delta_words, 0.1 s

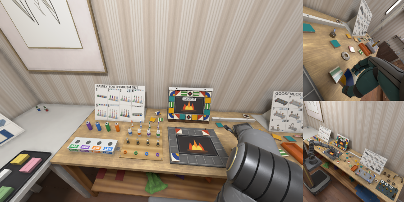R 502 534 318, 2 100 1, 99 -2 13, 39, tips 12 14 104, 17 65 105, 3 65 105. Base. Camera 616, 0 55 83, 100 0 0

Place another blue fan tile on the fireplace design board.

R left 56 down 12 near 23 cw 9 close 14t501518496i500488498m500492498 B500500500
